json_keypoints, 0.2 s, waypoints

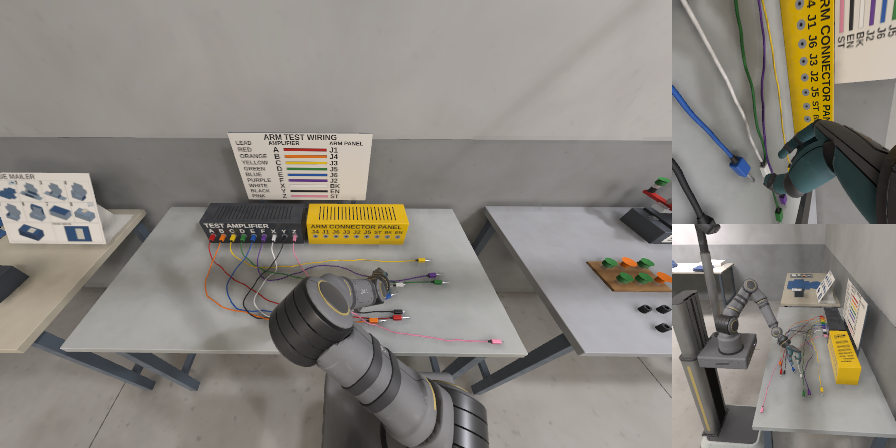R 446 -2 58, 8 -57 -82, 99 13 0, 15, tips 13 20 104, 13 59 105, 6 37 62. Base. Camera 21 162 759, 71 2 -70, 3 -100 0
{"arm": {"points": [436.6, 66.7, 156.4, 428.6, -4.3, 58.4, 463.2, 0.2, 58.5], "thumb": [12.6, 20.2, 104.5], "index": [12.9, 58.6, 105.1], "middle": [5.7, 36.7, 62.0]}, "base": [0.0, 0.0, 0.000]}

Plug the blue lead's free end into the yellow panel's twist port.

{"arm": {"points": [406.1, 97.5, 137.3, 413.0, 14.2, 49.5, 446.3, 24.4, 49.4], "thumb": [12.8, 20.3, 104.5], "index": [12.9, 58.4, 105.1], "middle": [5.7, 36.7, 62.2]}}
